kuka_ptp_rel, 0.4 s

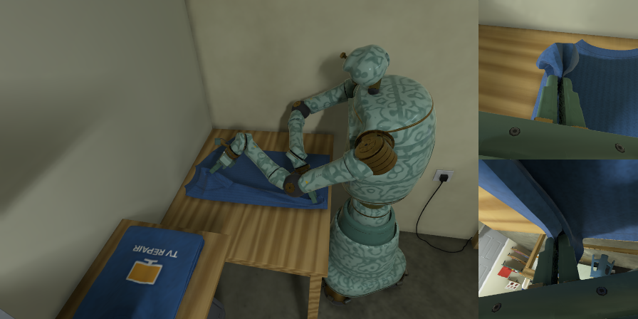R joints 75 3 -100 97 109 -55 108, 258 170 51, -44 55 -71, -28 -84 -47, 4. L joints 60 3 -37 70 22 -95 57, 718 138 144, 72 23 -65, 6 -96 -28, 5. Torso joints 299. Base. Camera 238 1051 1042, 27 -72 -64, -96 -25 -12

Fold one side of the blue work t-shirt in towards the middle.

R: PTP_REL {A1 -0.91, A2 2.87, A3 -0.66, A4 4.10, A5 -7.35, A6 4.22, A7 2.44}
R: GRIP(0.0)
L: PTP_REL {A1 0.42, A2 -2.97, A3 -3.05, A4 -4.04, A5 -2.75, A6 2.84, A7 -0.11}
L: GRIP(0.0)
